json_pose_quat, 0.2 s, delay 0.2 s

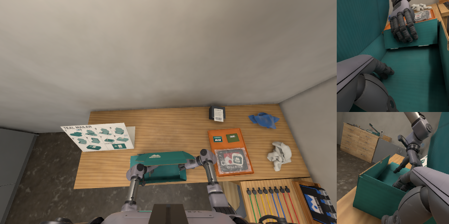R 127 -125 841, -30 27 -91, -3 96 29, 42, tips 15 25 125, 24 81 125, 5 83 126, -14 83 121, -35 81 109. L 131 85 815, -18 -25 -95, -63 77 -9, 96, tips 15 14 121, 26 -105 124, 5 -107 125, -16 -110 121, -40 -102 103. Base. Head 0 69. Camera 216 0 1793, 36 0 -93, 0 -100 0
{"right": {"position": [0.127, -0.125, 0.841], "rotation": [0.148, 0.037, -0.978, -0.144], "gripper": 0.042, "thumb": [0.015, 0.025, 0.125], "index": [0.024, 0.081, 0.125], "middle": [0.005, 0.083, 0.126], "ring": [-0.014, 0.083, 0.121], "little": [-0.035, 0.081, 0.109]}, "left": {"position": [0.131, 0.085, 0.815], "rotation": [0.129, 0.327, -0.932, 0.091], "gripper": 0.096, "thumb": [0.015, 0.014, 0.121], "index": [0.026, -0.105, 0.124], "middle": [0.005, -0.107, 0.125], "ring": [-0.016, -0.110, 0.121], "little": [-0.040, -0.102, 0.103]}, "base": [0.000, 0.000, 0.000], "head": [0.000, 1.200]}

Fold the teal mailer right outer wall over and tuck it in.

{"right": {"position": [0.126, -0.126, 0.839], "rotation": [0.233, 0.053, -0.956, -0.172], "gripper": 0.037, "thumb": [0.015, 0.030, 0.125], "index": [0.024, 0.080, 0.125], "middle": [0.005, 0.082, 0.126], "little": [-0.035, 0.080, 0.110]}, "left": {"position": [0.125, 0.082, 0.804], "rotation": [0.131, 0.318, -0.933, 0.103], "gripper": 0.090, "thumb": [0.006, 0.006, 0.123], "ring": [-0.014, -0.093, 0.125]}, "head": [-0.001, 1.200]}
